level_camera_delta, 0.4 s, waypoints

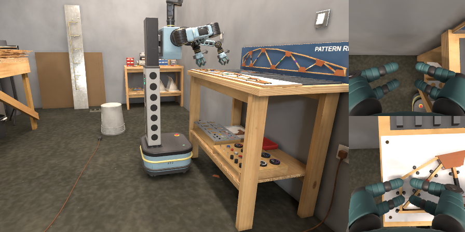R 251 114 1980, 33 94 8, 22 0 -98, 10, tips 19 -13 109, 19 13 109, -19 12 109, -19 -12 109. L 519 107 2235, 41 91 10, 24 0 -97, 28, tips 19 22 109, 19 -22 109, -19 -22 109, -19 22 109. Base. Camera 998, 0 28 96, 100 0 0

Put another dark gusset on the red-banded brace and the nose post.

R634494402500499496498t500501500i500499500m500500500r500500500 L512500431500500500500t500501499i500500500m500500500r500500500 B500500500
